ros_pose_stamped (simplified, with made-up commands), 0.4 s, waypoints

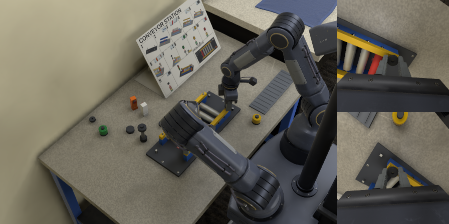R 403 -155 87, 0 0 -100, -68 73 0, 26. L 399 115 86, 0 0 -100, -36 93 0, 24. Base. Camera -188 850 1447, 43 -47 -77, -76 -65 -3
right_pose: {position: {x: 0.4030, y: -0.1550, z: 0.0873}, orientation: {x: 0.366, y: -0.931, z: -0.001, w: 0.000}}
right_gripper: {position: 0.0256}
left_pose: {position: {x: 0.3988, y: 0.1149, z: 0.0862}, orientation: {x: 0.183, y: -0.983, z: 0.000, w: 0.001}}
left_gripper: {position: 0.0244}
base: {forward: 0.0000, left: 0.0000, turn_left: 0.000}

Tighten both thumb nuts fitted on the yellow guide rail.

right_pose: {position: {x: 0.4027, y: -0.1549, z: 0.0868}, orientation: {x: -0.020, y: -1.000, z: 0.000, w: 0.002}}
right_gripper: {position: 0.0161}
left_pose: {position: {x: 0.3992, y: 0.1158, z: 0.0865}, orientation: {x: -0.211, y: -0.977, z: -0.001, w: 0.001}}
left_gripper: {position: 0.0158}
base: {forward: 0.0000, left: 0.0001, turn_left: 0.000}
